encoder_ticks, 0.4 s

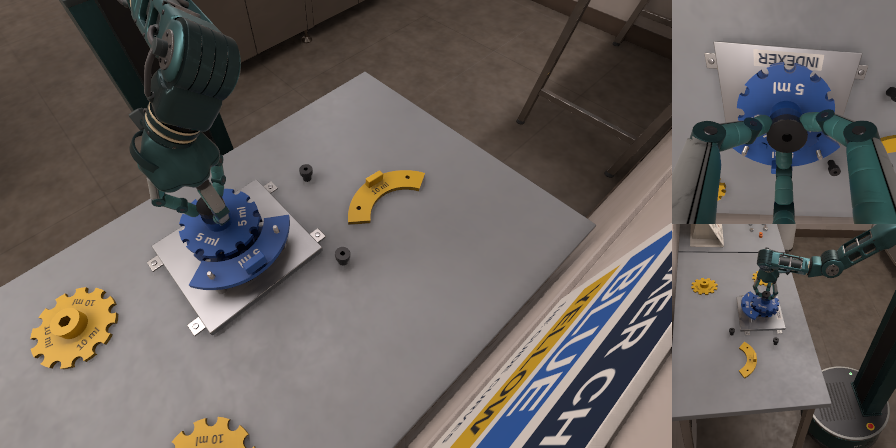R joints 10 40 56 -39 -105 -81, 554 -148 123, 0 1 -100, 43 90 1, 34, tips 0 -23 151, 24 14 151, -21 12 151. Torso joints 825. Base. Camera 932 -194 575, -42 32 -85, 65 76 -3
2157,2506,2681,1600,855,1124,34,0,-23,151,24,14,151,-21,12,151,825,0,0,2048

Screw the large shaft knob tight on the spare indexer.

2151,2461,2770,1588,922,972,39,0,-25,151,25,15,151,-25,14,151,825,0,0,2048
